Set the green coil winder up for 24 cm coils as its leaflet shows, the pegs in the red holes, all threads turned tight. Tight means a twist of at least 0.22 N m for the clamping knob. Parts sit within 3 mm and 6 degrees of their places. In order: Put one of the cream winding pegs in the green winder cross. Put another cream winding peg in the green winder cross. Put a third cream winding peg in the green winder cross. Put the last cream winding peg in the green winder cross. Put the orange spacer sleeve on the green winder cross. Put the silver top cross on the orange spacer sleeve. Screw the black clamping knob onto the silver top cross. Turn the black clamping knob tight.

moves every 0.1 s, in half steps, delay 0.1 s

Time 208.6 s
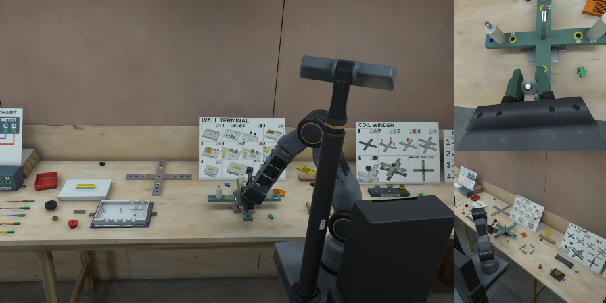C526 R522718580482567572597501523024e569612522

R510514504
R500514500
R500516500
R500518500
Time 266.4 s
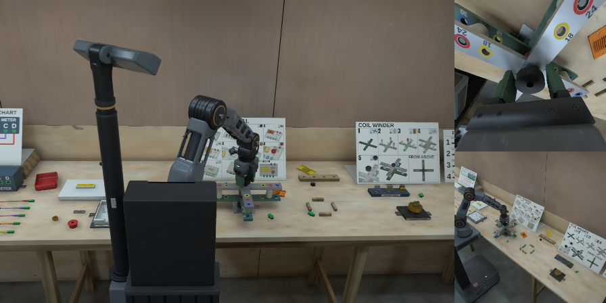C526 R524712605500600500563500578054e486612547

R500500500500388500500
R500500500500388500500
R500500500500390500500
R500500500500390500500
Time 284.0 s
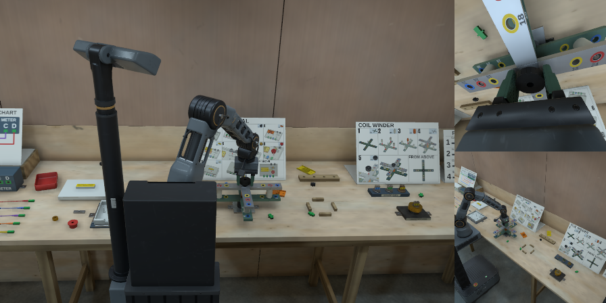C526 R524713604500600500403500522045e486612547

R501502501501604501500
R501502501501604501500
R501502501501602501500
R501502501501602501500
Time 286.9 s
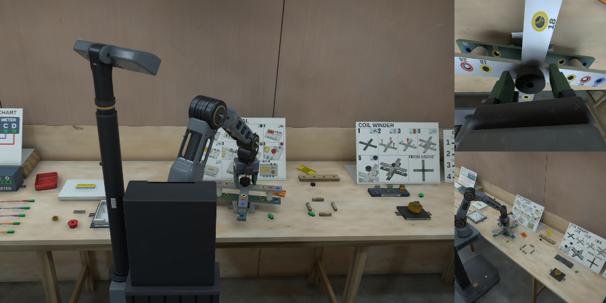C526 R524713604500600500597500522068e486612547

R494430491
R487412481
R481410469
R475416460
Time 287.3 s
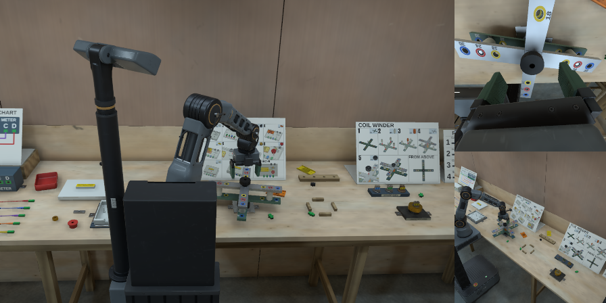C526 R523699603500600500597500522094e482608540

R474434462
R481452472
R489472483
R496490493
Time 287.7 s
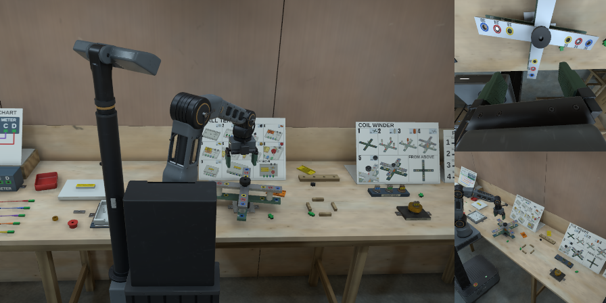C526 R518684595500600500597500522094e474604529

hold
hold
hold
hold
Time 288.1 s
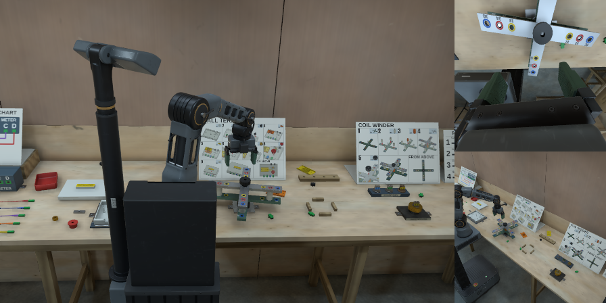C526 R517683594500600500597500522094e473604528

hold
hold
hold
hold
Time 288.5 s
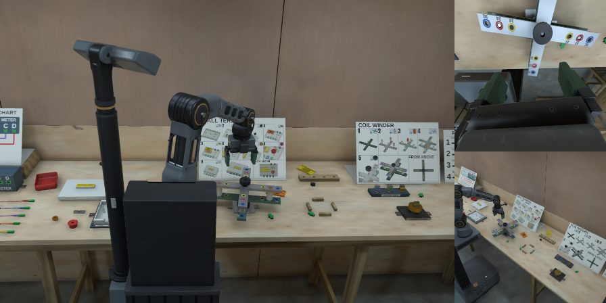C526 R517683594500600500597500522094e473604528

hold
hold
hold
hold
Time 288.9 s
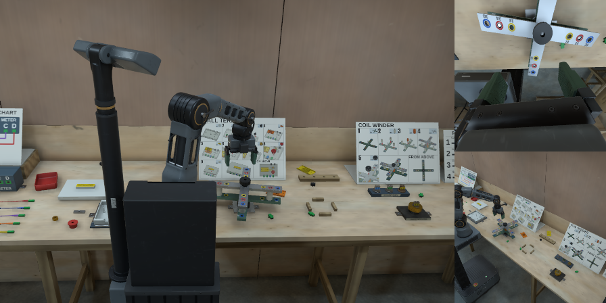C526 R517683594500600500597500522094e473604528

done
